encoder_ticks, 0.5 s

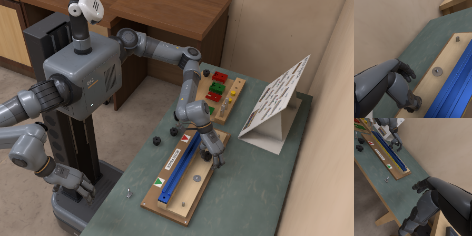R joints -49 63 68 139 103 -77 -9, 338 -422 181, 0 0 -100, 91 42 0, 96, tips 17 -13 122, 29 106 123, 6 107 125, -18 107 121. L joints 61 47 -65 106 43 -68 60, 616 29 46, 0 -1 -100, -96 28 0, 49, tips 14 -12 124, 26 -77 125, 6 -77 124, -13 -40 66. Torso joints 627. Camera 906 -859 1179, -32 64 -70, 86 50 6
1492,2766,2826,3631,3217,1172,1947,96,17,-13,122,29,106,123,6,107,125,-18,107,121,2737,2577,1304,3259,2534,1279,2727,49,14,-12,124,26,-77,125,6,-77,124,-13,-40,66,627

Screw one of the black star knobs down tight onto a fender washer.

1492,2765,2826,3628,3218,1171,1944,96,17,-13,122,29,106,124,6,107,125,-18,107,121,2697,2639,1317,3337,2516,1262,2751,38,5,-22,122,26,-77,125,6,-77,124,-13,-40,66,627
